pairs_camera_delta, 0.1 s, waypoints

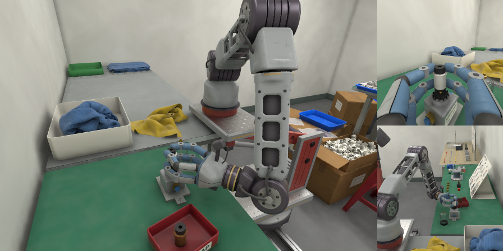R -46 82 567, -90 -25 37, 44 -39 81, 14, tips 19 -15 145, 18 15 145, -18 15 144, -18 -16 144. Camera 433, 1 -89 -45

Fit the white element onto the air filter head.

position x=+0 y=+3 z=+2 rotation rx=-0.1 ry=+0.0 rz=-0.1 grip=-14 thumb thumb_x=+0 thumb_y=+26 thumb_z=-14 index index_x=+0 index_y=-36 index_z=-22 middle middle_x=+0 middle_y=-36 middle_z=-21 ring ring_x=+0 ring_y=+35 ring_z=-20
